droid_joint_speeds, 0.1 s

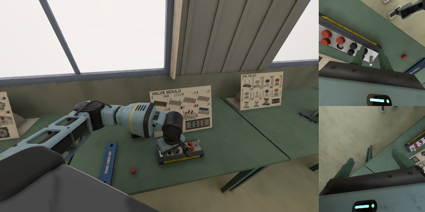R joints 140 75 -91 114 -67 115 -135, 344 -392 402, 0 0 -100, 0 100 0, 110. L joints 90 27 -88 110 75 -90 129, 399 74 105, 0 0 -100, -72 69 0, 41. Torso joints 483. Base. Head 20 38. Camera 139 30 598, 74 27 -61, 34 -94 0

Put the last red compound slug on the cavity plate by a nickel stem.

[0.00, 0.00, 0.00, 0.00, 0.00, 0.00, 0.00, 0.00, -0.12, 0.64, -0.05, 0.75, -0.16, 0.04, -0.03, 0.63, 0.000, 0.000, 0.000, 0.00, 0.00, 0.00]
